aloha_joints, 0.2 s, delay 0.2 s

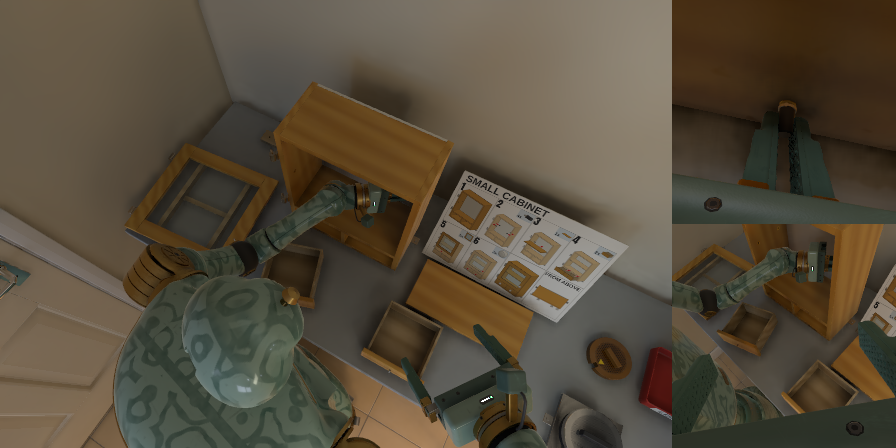R joints 82 78 -12 131 -76 98 -26, 277 -223 551, 37 73 -58, 91 -42 5, 110. L joints 30 7 -19 93 69 -38 61, 623 38 250, 73 -68 -2, -3 0 -100, 10. Torso joints 358. Base. Camera 110 -162 1181, 31 28 -91, 67 -74 -1
[0.530, 0.127, -0.332, 1.621, 1.210, -0.665, 1.071, 0.09, 1.437, 1.366, -0.208, 2.280, -1.332, 1.715, -0.455, 1.00, 0.358, 0.000, 0.000, 0.000]

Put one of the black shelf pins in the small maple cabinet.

[0.550, 0.080, -0.348, 1.584, 1.160, -0.653, 1.076, 0.00, 1.403, 1.390, -0.191, 2.275, -1.315, 1.702, -0.478, 1.00, 0.358, 0.000, 0.000, 0.002]
